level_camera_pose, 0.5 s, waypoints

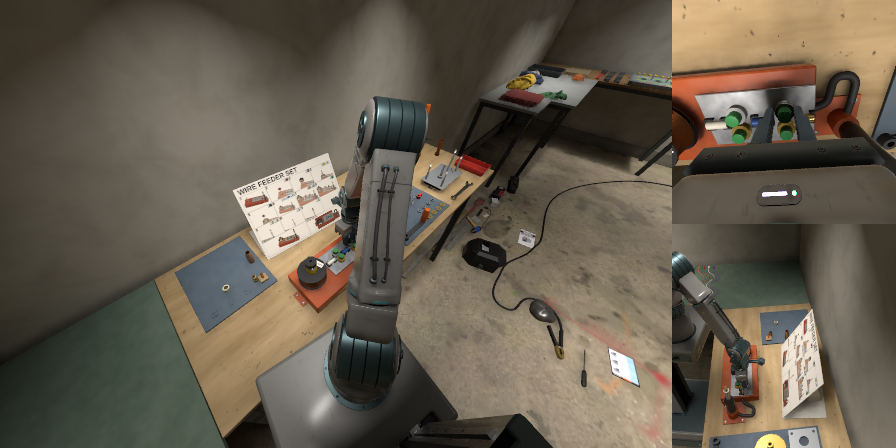R 51 683 550, 0 100 0, 73 0 69, 28. Base. Camera 765, 0 73 68, 100 0 0
R513671388500600500573500569028 B500500500

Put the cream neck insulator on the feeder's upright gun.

R509664386500600500573500569028
